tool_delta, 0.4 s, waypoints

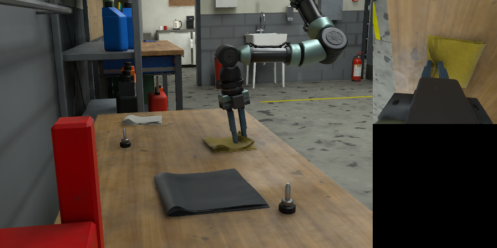R 147 336 1167, 15 99 3, -96 16 -22, 17. Camera 1104, -1 24 97, 100 3 0

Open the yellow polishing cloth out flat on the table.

R499505499526500500494
